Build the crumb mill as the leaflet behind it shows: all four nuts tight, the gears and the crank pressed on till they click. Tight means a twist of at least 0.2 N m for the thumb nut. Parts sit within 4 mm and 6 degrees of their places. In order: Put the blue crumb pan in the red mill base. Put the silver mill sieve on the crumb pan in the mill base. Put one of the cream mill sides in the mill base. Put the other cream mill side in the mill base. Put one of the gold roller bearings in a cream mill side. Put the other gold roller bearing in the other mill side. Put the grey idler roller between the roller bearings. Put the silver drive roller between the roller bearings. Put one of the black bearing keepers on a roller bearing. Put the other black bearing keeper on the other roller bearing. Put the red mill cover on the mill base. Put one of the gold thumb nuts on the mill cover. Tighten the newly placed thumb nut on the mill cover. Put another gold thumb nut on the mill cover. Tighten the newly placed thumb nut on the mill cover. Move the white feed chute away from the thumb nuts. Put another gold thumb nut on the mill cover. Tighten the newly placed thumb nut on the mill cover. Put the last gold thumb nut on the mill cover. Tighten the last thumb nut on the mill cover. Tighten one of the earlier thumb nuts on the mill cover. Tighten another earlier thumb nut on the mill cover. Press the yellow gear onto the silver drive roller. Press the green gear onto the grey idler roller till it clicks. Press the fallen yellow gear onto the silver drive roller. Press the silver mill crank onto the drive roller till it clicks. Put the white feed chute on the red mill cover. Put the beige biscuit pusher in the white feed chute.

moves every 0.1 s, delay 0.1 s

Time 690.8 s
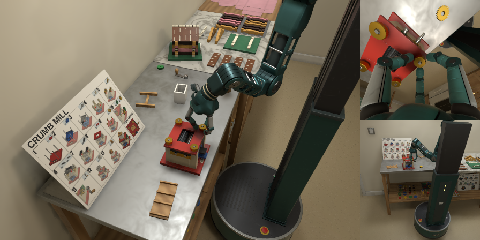C543 R524674427501600500600499505033t500475652i522513652m479512652e586649465

R499499500499484501500
hold
hold
Rt500504500i496497500m504498500
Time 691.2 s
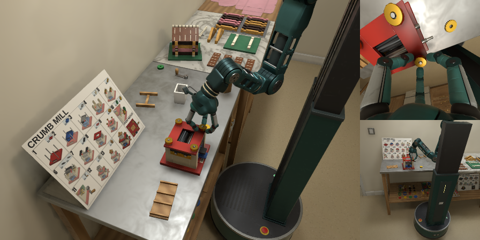C543 R523674427500600500596500527033t500475652i522513652m479512652e587649466

hold
Rt500504500i496497500
Rt500504500i500500499m504498500
Rt500504500m504498500
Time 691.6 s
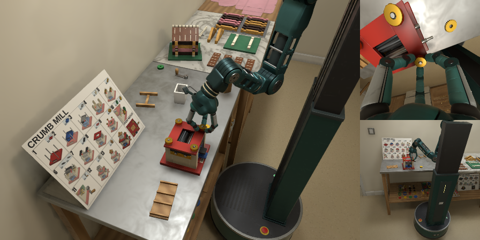C543 R523674427500600500596500527025t500480652i519511653m483510652e587649466

Rt500499500m504498500
Rt500504498i492495497m506497497
Rt500514493i480489490m516491490
Rt500518491i477487487m520489487
Ri479487488
R500500501500505500500t500516492
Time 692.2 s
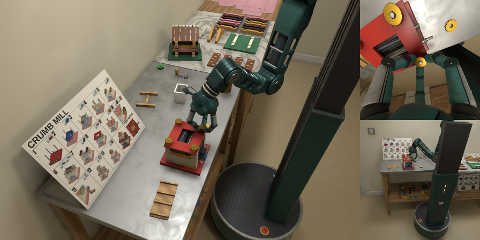C543 R524674427500600500596500527021t500482651i518510652m485508651e587649466

R500500501500514500500
R500500501500522500500
R501500500500527500500t500517491i478487487m520489487
R501500500500528500500t500519490i476486485m523487485
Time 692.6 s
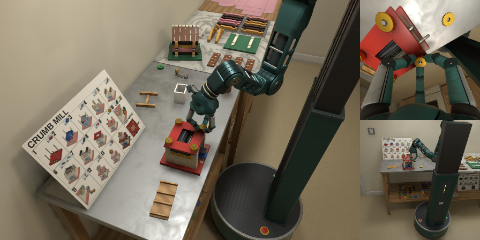C543 R524674427499600500600501492020t500481652i517510651m485508651e586649464

R500499500500528499500t500522488i474484483m525486482
R500499500501529499500t500523487i473484482m527485481
R501500500501529500500i473484482
R501499500500527500500i473484482
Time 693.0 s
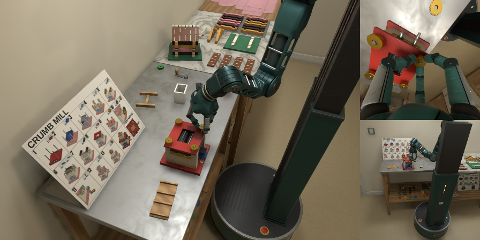C543 R523674427500600500590500456020t500482652i516509651m485508651e582647459

R501499500500524500500
R501500500500518500500
hold
hold
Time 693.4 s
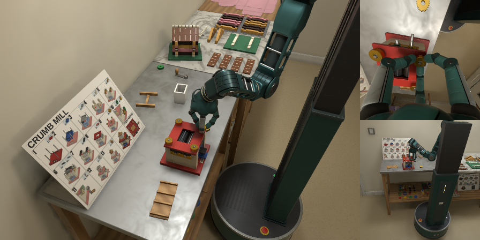C543 R523674427500600500577500436020t500481652i517510651m486508651e580646457

Ri473483482m525485482
Ri474483482m524486483
Ri474483482
Ri474483483
Rt500513494i486491492m513492492
Rt500501500i499500500m501500500
Rt500499500i501500500m499500500
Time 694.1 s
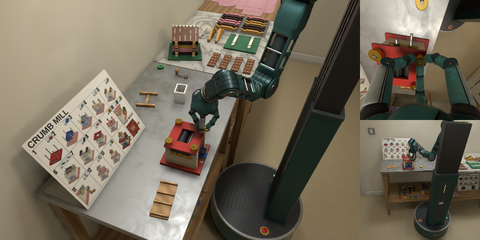C543 R524674427500600500577500436020t500479652i516509651m487508651e580646456

R500500502500501500500t500499500i501501500m499501500
Rt500499499i501501499m499501499
Rt500498499i502501499m499501499
Rt500498499i502501500
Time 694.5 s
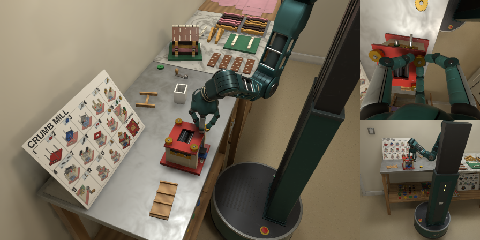C543 R524674427500600500576500435026t500477652i518511651m483510651e580646456

Rt500499500
R500500500500499500500
R500499501500497500500
R500499501500488500500
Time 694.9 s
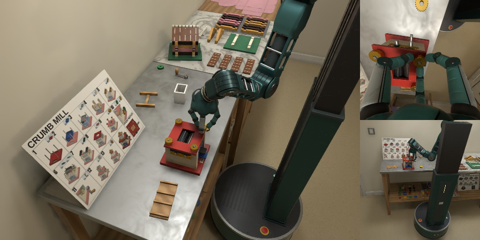C543 R524674427500600500577500436028t500476652i520511651m483510651e580647457

R500500501500474500500
R500500501500464500500
R500500501500459500500
R500500500500457500500
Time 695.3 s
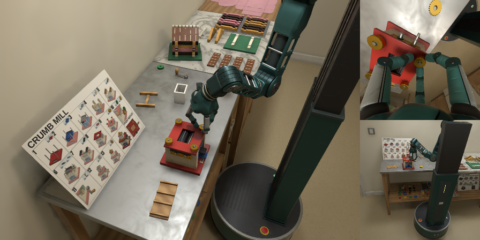C543 R524674428500600501599500488029t500476652i520511651m482510651e584648462

R501500500500457500500
R500500500499467500500
R499500500499484501500
hold
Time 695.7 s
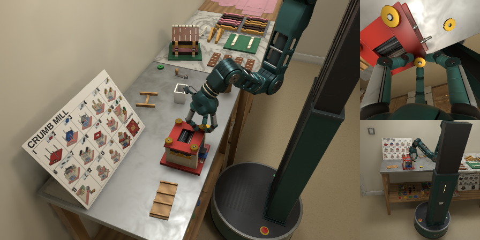C543 R524674428500600500596500526029t500476652i520511651m482510651e587649466

hold
Rt500504500i498499501m497502501
Rt500504501
Ri497498501
Rt500504500i496498500
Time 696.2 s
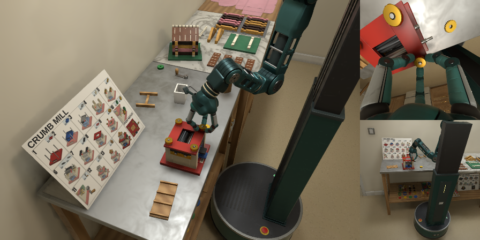C543 R523674428499600500596501526027t500479653i518510653m480512652e587649466

Rt500506500i498499500
Rt500505498i494497497m505497498
Rt500511494i486492492m513492494
R501500500t500517490i478487486m520488489
R501499500500505499500
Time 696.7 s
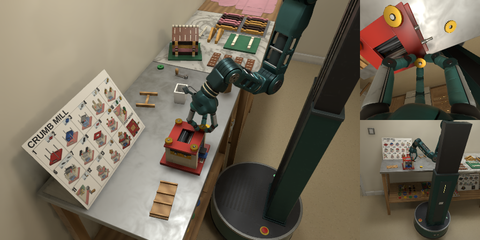C543 R523674428499600500596501526022t500482652i517510652m483510651e587649466

R501499500500514499500t500518490i476486485m520489488
R501499500500522500500t500520489i474485483m523487486
R501499500500526500500t500518490i477487485m520489488
R501499499500528500500t500520489i475485483m522487486
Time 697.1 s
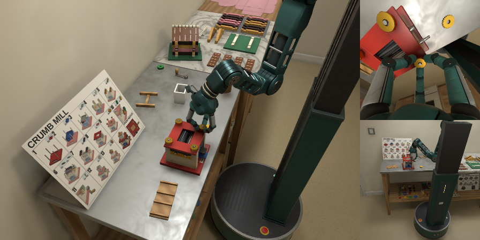C543 R523674428500600500600500503020t500482652i515509651m483510650e586649464

R501499499500529500500t500522487i473484480m525486483
R501499499500530500500
R501499498500530500500i474484481m526485483
R500499498501528500500t500522488i474485482
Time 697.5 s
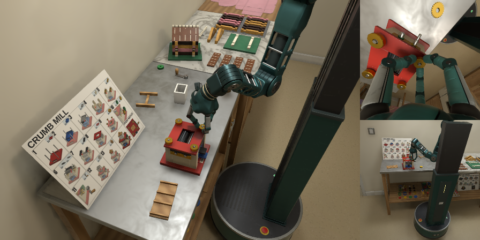C543 R524674428500600500590500456020t500483651i515508651m483510651e583648460

R500499498501524500500
R500499499500518500500
hold
hold
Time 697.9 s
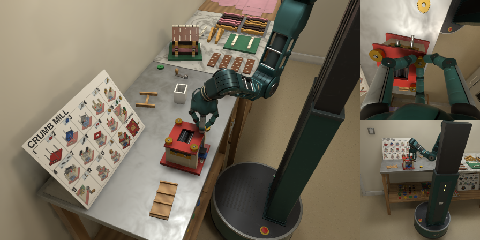C543 R524674428500600500577500436020t500482651i515508651m483510651e580647457

hold
hold
Rt500512495i487492493m515491493
Rt500499500i499500500m501500500
R499500498i501500500m499500500
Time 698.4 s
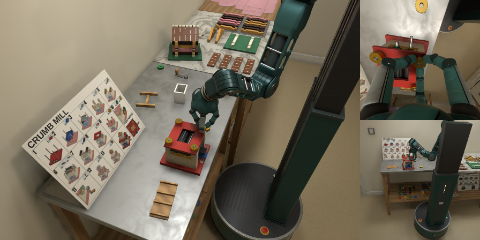C543 R524674428500600500576500436023t500480652i515509652m481511652e580647457

Rt500499499i501501499
Rt500499499i501500499m499501499
Rt500499500i501500500m498501500
Rt500499500i500500499
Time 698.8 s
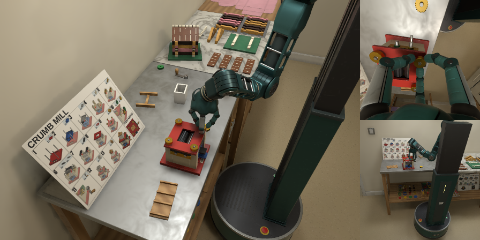C543 R524674428500600500576500435026t500479652i517510652m480511651e580646457

Rt500499500m499500500
Rm502499500
hold
hold
hold
hold
hold
hold
hold
Ri499499500
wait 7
Ri498499500
hold
hold
R496490499500500501500
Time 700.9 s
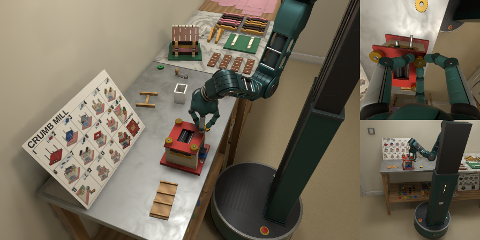C543 R524674428500600500576500435026t500478652i517510652m481511651e580646457

R491481497500500503500t500499500i500500499m499501500
R479481494500504504500
R468487490501508503500t500498500i503502499m498501500
R461493484501511500500t500498501i505503501m498501501
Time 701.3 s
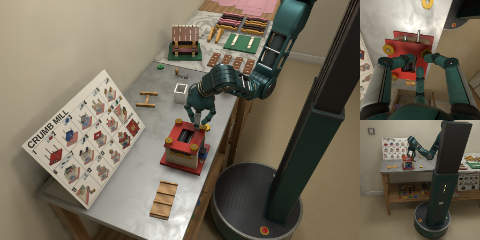C543 R515667425496600501572504431028t500477652i517510651m480512651e573643451

R460498478499512498500t500498501m498501501
R463498477498512498500t500498501m498501501
R469497479498510498500i502501501
R476496482498509499500t500499500
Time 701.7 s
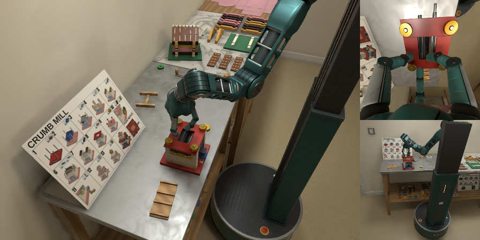C543 R499666416500600500559500419034t500474653i522512652m478513652e558633441

R481497485499508499500
R487501490500506500500
R492505494501504501500
R497504497
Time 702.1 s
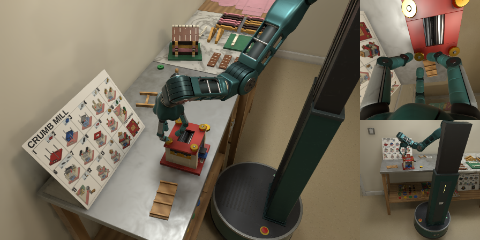C543 R493667411500600500551500414035t500474653i522513652m478513652e552626436

hold
hold
hold
R500500500
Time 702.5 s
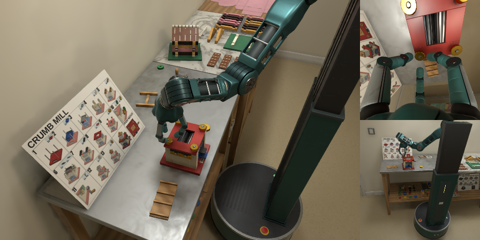C543 R493667411500600500551500414035t500474653i522513652m478513652e552626436

hold
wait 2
R500505500500501500500
R500511499
R500513499
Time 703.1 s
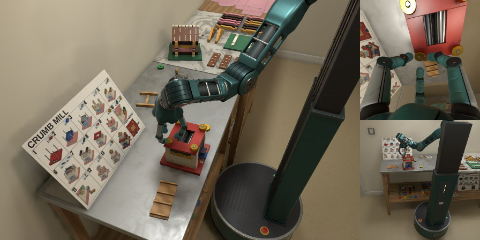C543 R493669410500600500550500414035t500474653i522513652m478513652e552626436

R500513500
R500511500
R500508500
hold
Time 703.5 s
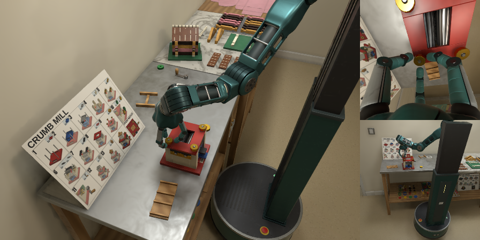C543 R493674410500600500550500414035t500474653i522513652m478513652e552627436

hold
R500500500
hold
R500500500500501499500
R500500500500502499500
R500500501500503500500
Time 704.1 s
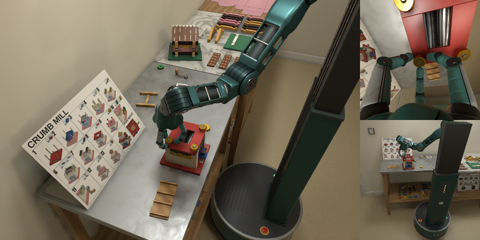C543 R493674410501600500549500413035t500474653i522513652m478513652e552626436

hold
hold
hold
R500500500500498500500t500501500
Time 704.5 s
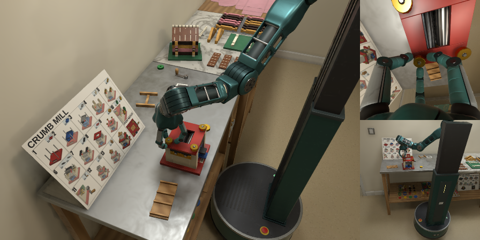C543 R493674410500600500548500412035t500474653i522513652m478513652e552626436

R500499500500494500500
R500499500500481500500
R500500500500468500500
R500500500500461500500
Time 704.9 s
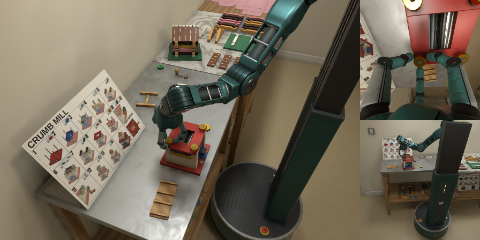C543 R493674410501600501570500428035t500475653i522513652m478513652e555630438

R500500500499458500500
R500500501499457500500
R500500501500460501500
R500500501500475501500
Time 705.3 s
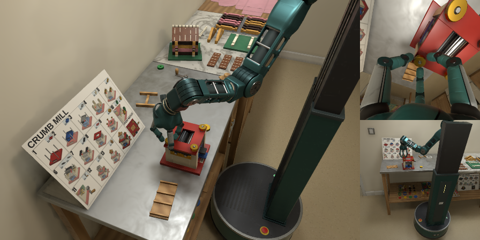C543 R493674410500600501599500483035t500475653i522513652m478513652e560636445

R500500500
hold
Rt500503500i498499500m502499500
R500500500500500500500t500505500i496498500m504498500
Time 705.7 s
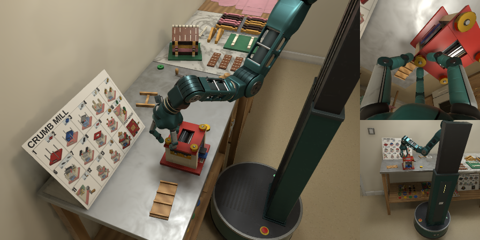C543 R493674410500600500600500490034t500475653i522513652m478513652e561637446

Rt500505500i496498500
Rt500505500i496497500m504498500
Rt500503500i495497500m504498500
Rt500500499i500500499m504498500
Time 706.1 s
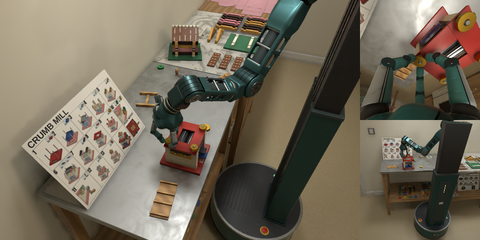C543 R493674410500600500600500490024t500480653i519511653m483510653e561637446

Rt500500499i500500499m504497500
R500500500t500507497i492496496m505497497
Rt500516494i481489491m515491491
Rt500520491i476486487m520488487
R500499501500502500500
R500499501500510500500
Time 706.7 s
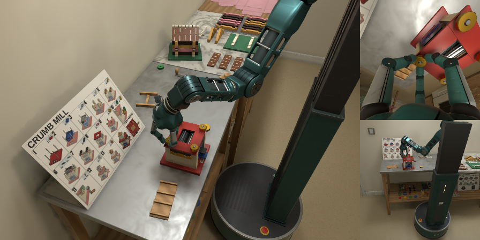C543 R493674410500600500599500489021t500482652i518510652m485508652e561637446

R500500501500518500500
R501499501500524500500t500520490i474485484m522488486
R501499500500528500500t500522488i472483482m525486483
R501500500500529500500t500525486i471482479m528484480
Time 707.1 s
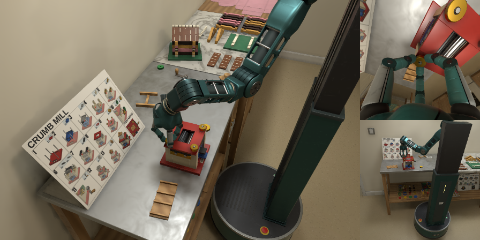C543 R493674410500600500590500457020t500482652i517510652m485508652e559634442

R501499500500529500500
R501499500500529500500
R500500500500529500500t500525486i471482480
R501500501500526499500i470482479m525485481
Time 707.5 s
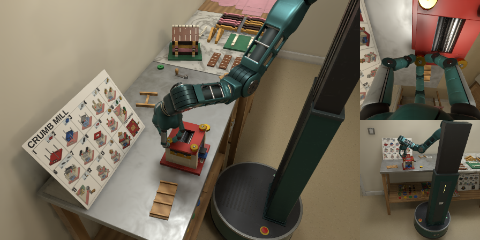C543 R492674410499600500565500424019t500482652i518511652m488507651e554629438

R503499502500522499500i469481479m523487483
R504499502501514499500i469480478
Ri470481478m525486482
R501500500500501500500i471481479m527485481
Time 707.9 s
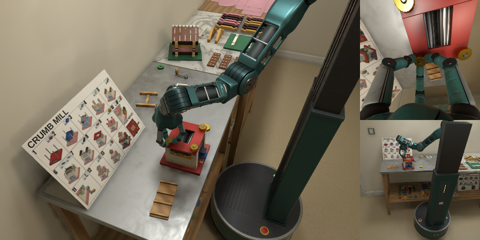C543 R493674410500600501548501412020t500482652i517510652m486508651e552626436

Ri471481479
Ri471481479
Ri471481479
Rt500519490i477485485m521488487
Rt500507497i492495496m508496496
Rt500499500i501500500m499500500
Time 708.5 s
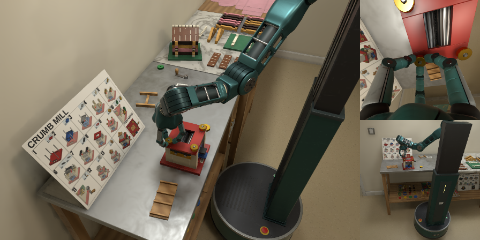C543 R493674410500600500549500413020t500481652i517510652m486508651e552626436

Rt500499500
R501500500t500499500i501501500m499501500
Rt500498500i502501500m499501500
Rt500496500i504502500m496502500
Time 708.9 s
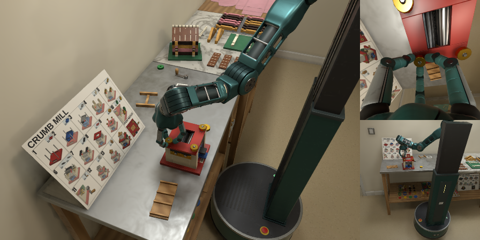C543 R493674410500600500548500412026t500478653i519511653m483510652e552626436

Rt500496499m495503500
hold
Rt500499500
Rm499501501
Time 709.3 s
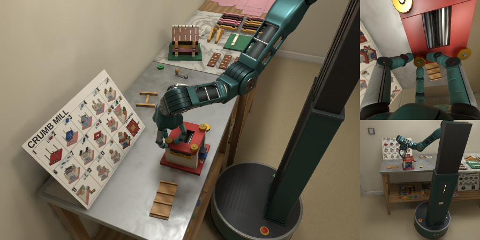C543 R493674410500600500548500412034t500474652i522513653m478512652e552626436

R500500500500498500500
R501500500500494500500
R501500501500481500500
R500500501500468500500
R500500500500461500500
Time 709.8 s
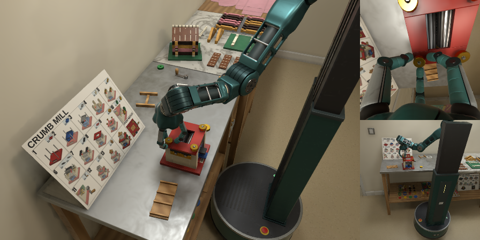C543 R493674410500600500565500424035t500474653i522513653m478513653e555630439

R500500500500458500500
R500500501500457500500
R500500501499460500500
R500499500499475501500
